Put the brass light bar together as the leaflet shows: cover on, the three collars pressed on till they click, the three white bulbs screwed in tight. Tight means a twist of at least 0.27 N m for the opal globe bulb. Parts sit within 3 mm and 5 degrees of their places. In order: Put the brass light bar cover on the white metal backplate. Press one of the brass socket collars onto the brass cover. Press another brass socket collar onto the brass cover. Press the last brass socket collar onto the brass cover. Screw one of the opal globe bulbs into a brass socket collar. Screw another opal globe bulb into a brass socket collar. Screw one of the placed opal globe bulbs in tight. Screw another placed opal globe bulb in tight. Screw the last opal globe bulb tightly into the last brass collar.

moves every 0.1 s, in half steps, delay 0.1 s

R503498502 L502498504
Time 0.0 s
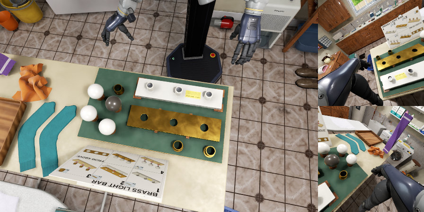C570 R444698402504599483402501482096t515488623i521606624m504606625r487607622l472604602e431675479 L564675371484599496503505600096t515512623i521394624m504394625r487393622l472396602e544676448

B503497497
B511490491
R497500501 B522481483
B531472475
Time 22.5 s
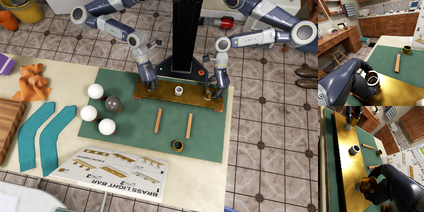C570 R476738366482597487553499415036t515522624i525573625m506572625r490542557l478542551e401691431 L551738352462589475446500584037t515481624i523430625m507429625r490457557l479459552e633681391

R501534503 L502532501t506453480i498526491m498524490e497514501
R501534503 L501534503t505456482i498524492m497522491e497518501
R502532501t505545480m501477491 L499534502t505458485i497523493m497520493
R502526501 L499528502t505461487i496521494m498519493
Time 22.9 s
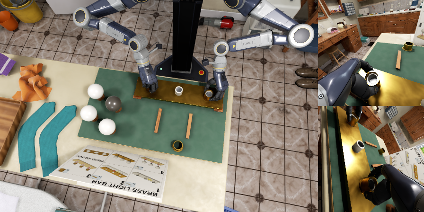C570 R476745366482597487553499415035t515522624i525574625m504571625r490543556l478542551e402695433 L551745352462589475446500584037t515481624i525430626m507429625r490457556l478458551e632684390

R501524503t506543481i496476493m501479491 L501524503t504467490i497518495m500516495l500500499
R501530503t507542483i496477494m500479492 L502532501
R501530503t508540483i497479494m500480492 L500534500t501465488i498520494m499517494
R501526503t508539485i497480495m500481493 Lt501459485i498522493m499519494
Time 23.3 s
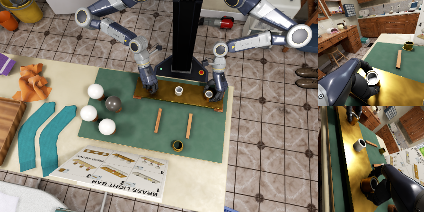C570 R475747366482597485553497415034t510523624i524573625m506571624r490543556l478542551e403697434 L552747352462588473447502585037t518482624i524431625m507430623r490457556l478458550e632686391

R502522501t508538486m500482494 L499526502t502452480i497525491m498522493
R501510503t509541483i497478494m500480492 L499514502t503450479i496526491m498523493
R501500503t510543482m500479492 L499504502t503450478m498523492e499492494
R501492503i497477494 L499496502
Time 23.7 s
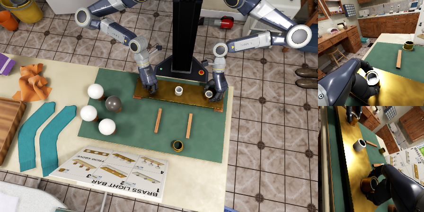C570 R475747366482597485553497415034t510522624i525573625m506571624r490543556l478542551e402698434 L552747352462589474446502584036t518482624i525432625m507431623r490457556l478458550e632687391

R502488504 L498492503t503451479i496524491m498521492
L500492504t503454482i496522492m498520493
R502490504t507542483i496478494m499481493 Lt503458485i496520493m499518494
Rt507540484i496479494 Lt503461487i497519494m500517494
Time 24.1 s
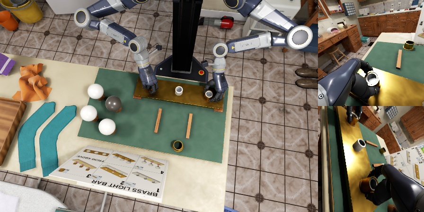C570 R475747365482598487553498415035t512522624i525573625m506570625r490543556l478542551e402697434 L551746351462589475446501584036t516482625i524432625m506431624r490457556l478458550e632685390

Rt506539485i496480494m500482493 Lt503464489i498517495m500516495
Rt506538486i497480495m500483493 Lt503465489m499515495
Rt505531490i498484496m500486495 Lt502472493i499513496m499512496
R501498503t502512498i499494499m500494499 L500498504t501489499i499505499m500505499
R501500503t500499500i500501500m500501500 L500500504t500501500i500499500m501500500
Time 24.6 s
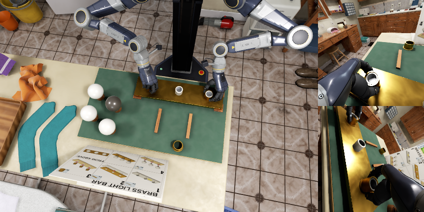C570 R475746366482597487553498415035t511522624i525573625m505570625r490543556l478542551e402696434 L551746352462589475446501584037t516483625i524431626m506430624r490457556l478458550e632685390

Rt500499500i500502500m500502500 Lt500502500i500498500m501498500
R502494504t500498499i500504500m500503499 L501498503t500502499i500497500m500497500
R502492504t500497499i500504500m500504500 L501494503t500503500i500497500m500496500
R501490503t502489500i499511500m500512500r500500503l500499503 L502490501t500507499i500489499m500488500r500502503l500501501
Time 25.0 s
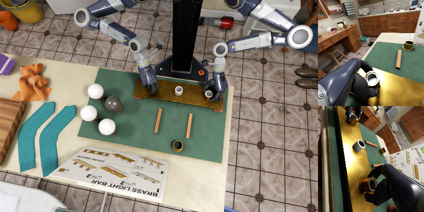C570 R476746366482597487553498415042t511518624i525576625m505574625r490543556l478542551e402696434 L551746352462589475446500584043t516486624i524428626m507427625r490457556l478458550e632685391

R499472502t503482500i499518500m500520500r500498506 L502478501t499513500i500482500m500481501r500502506l501502505
R498450499t503479500i499521500m501522500r500499504l501498506e492468479 L502462501t499517500i500477500m500477501r500501505l501503505e504476498
R508440477504512493500t502486500i499512500m501513500r500498505e502470452 L506446499i500484500m500486500r500501503l501502506e509464501
R521440449509526487500t501494500r500499504l500500503 L516436494t500506500r500500502l500500503e516458512
